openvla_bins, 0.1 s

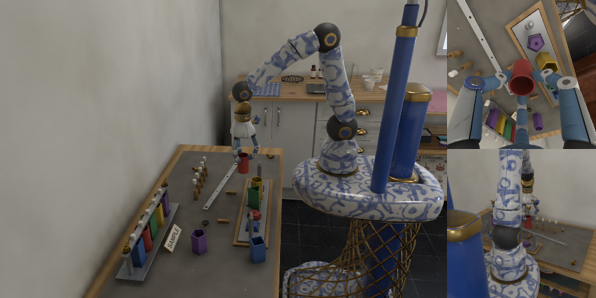R 73 26 1327, 3 89 46, 35 42 -84, 37, tips 0 -26 146, 23 14 146, -23 14 146. Base. Camera 1681, -4 -89 -45

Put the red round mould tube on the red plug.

130 132 109 128 128 128 40 128 128 128 128 128 128 128 128 128 128 128 128
